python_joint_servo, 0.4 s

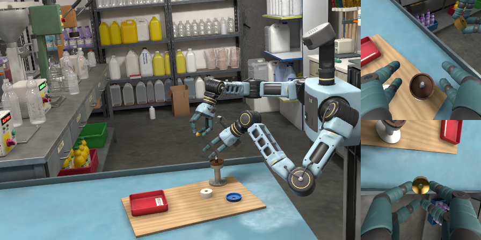R joints 85 40 -72 95 -102 74 -145, 591 -104 190, 42 31 -85, 83 23 50, 24, tips 18 -20 131, 19 20 131, -19 6 127, -19 -8 127. L joints 34 23 -33 123 -150 86 -70, 531 56 162, 66 -38 -65, -50 -87 0, 74, tips 19 45 131, 19 -45 131, -19 -45 131, -19 45 131. Torso joints 644. Base. Camera 582 1732 771, 4 -96 -27, -100 -2 -8
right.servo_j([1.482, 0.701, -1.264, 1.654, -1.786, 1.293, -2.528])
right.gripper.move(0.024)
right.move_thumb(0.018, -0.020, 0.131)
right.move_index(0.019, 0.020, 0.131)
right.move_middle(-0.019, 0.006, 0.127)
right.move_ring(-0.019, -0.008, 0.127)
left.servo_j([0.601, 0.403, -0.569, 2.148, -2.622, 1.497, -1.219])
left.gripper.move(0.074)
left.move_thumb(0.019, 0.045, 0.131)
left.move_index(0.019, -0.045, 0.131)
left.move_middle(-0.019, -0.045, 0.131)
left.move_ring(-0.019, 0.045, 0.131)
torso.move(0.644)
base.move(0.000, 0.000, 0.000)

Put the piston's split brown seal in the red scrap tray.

right.gripper.move(0.009)
right.move_thumb(0.018, -0.011, 0.128)
right.move_index(0.019, 0.005, 0.126)
right.move_middle(-0.019, 0.005, 0.126)
right.move_ring(-0.019, -0.007, 0.127)
left.servo_j([0.570, 0.414, -0.582, 2.149, -2.638, 1.460, -1.219])
left.gripper.move(0.075)
left.move_middle(-0.019, -0.046, 0.131)
left.move_ring(-0.019, 0.046, 0.131)
